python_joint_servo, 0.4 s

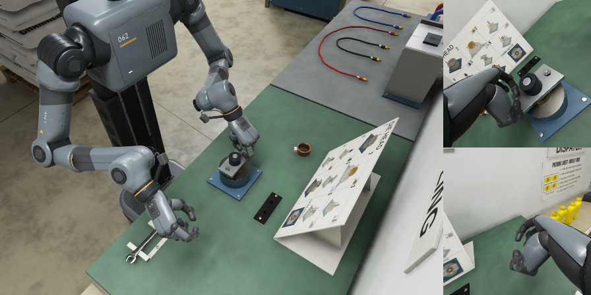R joints -7 32 -8 124 8 -57 87, 570 -283 184, 51 50 -70, 71 -70 1, 9, tips 17 28 108, 26 64 109, 6 44 75, -13 40 66. L joints 12 25 -49 119 -4 -84 53, 477 49 91, 1 2 -100, -100 8 -1, 1, tips 17 -33 107, 25 -57 109, 6 -45 63, -14 -43 57. Torso joints 727. Base. Camera 871 -518 918, -43 49 -76, 78 63 -3
right.servo_j([-0.118, 0.555, -0.145, 2.161, 0.139, -0.994, 1.511])
right.gripper.move(0.009)
right.move_thumb(0.017, 0.028, 0.108)
right.move_index(0.026, 0.064, 0.109)
right.move_middle(0.006, 0.044, 0.075)
right.move_ring(-0.013, 0.040, 0.066)
left.servo_j([0.210, 0.442, -0.858, 2.081, -0.077, -1.464, 0.926])
left.gripper.move(0.001)
left.move_thumb(0.017, -0.033, 0.107)
left.move_index(0.025, -0.057, 0.109)
left.move_middle(0.006, -0.045, 0.063)
left.move_ring(-0.014, -0.043, 0.057)
torso.move(0.727)
base.move(0.000, 0.000, 0.000)

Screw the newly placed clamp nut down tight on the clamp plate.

right.servo_j([-0.117, 0.555, -0.145, 2.160, 0.140, -0.995, 1.511])
right.move_index(0.025, 0.064, 0.109)
right.move_middle(0.006, 0.044, 0.074)
left.servo_j([0.210, 0.443, -0.859, 2.076, -0.076, -1.460, 0.925])
left.gripper.move(0.010)
left.move_thumb(0.017, -0.028, 0.108)
left.move_index(0.026, -0.063, 0.109)
left.move_middle(0.006, -0.045, 0.064)
left.move_ring(-0.013, -0.043, 0.057)
